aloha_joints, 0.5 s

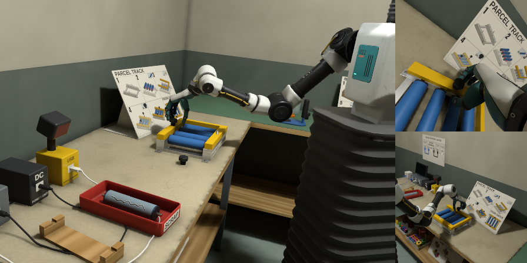R joints 29 17 80 -4 -77 32, 576 -411 98, 1 0 -100, 81 -59 1, 50, tips 15 17 125, 22 83 126, 4 81 126, -12 79 122, -27 79 109. Torso joints 422. Base. Camera 829 901 479, -24 -92 -30, -97 22 10
[0.510, 0.297, 1.399, -0.072, -1.345, 0.559, 0.53, 0.015, 0.017, 0.125, 0.022, 0.083, 0.126, 0.004, 0.081, 0.126, -0.012, 0.079, 0.122, -0.027, 0.079, 0.109, 0.422, 0.000, 0.000, 0.000]

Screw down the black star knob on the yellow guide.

[0.574, 0.283, 1.291, -0.075, -1.308, 0.529, 0.47, 0.015, 0.016, 0.124, 0.020, 0.076, 0.126, 0.004, 0.077, 0.126, -0.013, 0.077, 0.121, -0.027, 0.079, 0.109, 0.421, -0.001, -0.001, -0.002]
